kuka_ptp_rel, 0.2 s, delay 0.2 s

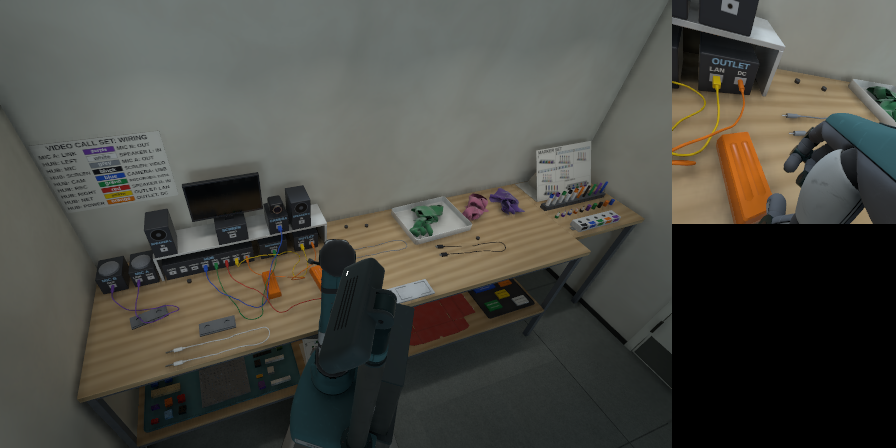R joints 74 10 135 -3 28, 210 -428 113, 29 2 -96, -11 -99 -5, 15, tips 17 26 106, 17 69 108, 6 43 74. Torso joints 575. Base. Camera -68 552 1282, 18 -73 -66, -96 -27 3

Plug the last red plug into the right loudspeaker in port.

PTP_REL {A1 2.06, A2 0.78, A3 0.70, A4 -3.34, A5 -15.19}
GRIP(15.2)
